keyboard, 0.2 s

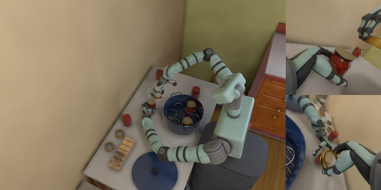R 54 1353 1158, 1 100 0, -91 1 -41, 58, tips 13 5 105, 18 75 105, 3 75 105. L 0 1462 1139, 61 33 72, 77 0 -64, 81, tips 12 10 103, 18 -88 105, 3 -89 105. Base. Camera 2345, -3 76 65, 100 4 0

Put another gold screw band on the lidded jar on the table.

R> a30 f17 s6 e4 x15 L> d2 f1 w3
